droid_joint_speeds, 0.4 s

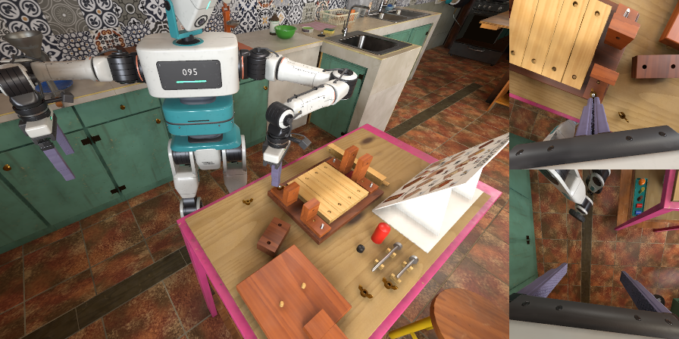R joints 103 85 -88 121 -81 102 -77, 340 -390 174, 0 0 -100, 92 40 0, 128. L joints 84 61 -87 119 85 -91 -62, 396 264 80, 1 3 -100, 87 -49 0, 3. Torso joints 382. Base. Camera 971 121 678, -73 9 -68, 11 99 1

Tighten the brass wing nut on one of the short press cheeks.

[0.00, 0.00, 0.00, -0.01, 0.00, 0.00, 0.00, 0.00, -0.01, 0.00, 0.01, -0.02, 0.01, 0.00, -0.47, 1.00, 0.000, 0.000, 0.000, 0.000]
